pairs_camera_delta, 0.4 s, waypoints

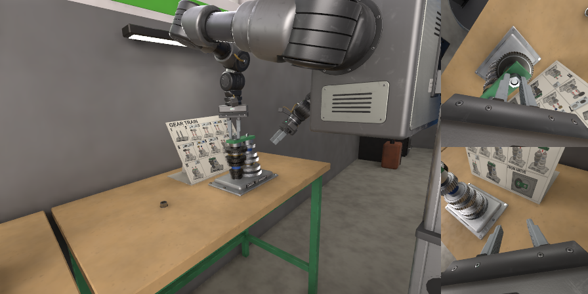R 271 -32 1106, -67 73 17, 0 -22 97, 51. L 57 -46 882, 5 97 22, -97 0 24, 21. Base. Camera 358, -6 -97 -22

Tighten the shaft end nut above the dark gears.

R: position x=+0 y=+0 z=+0 | L: position x=+0 y=+0 z=+0 rotation rx=+2.6 ry=+44.0 rz=+9.8 grip=-21 | base forward=+0 left=+0 turn_left=+0.0
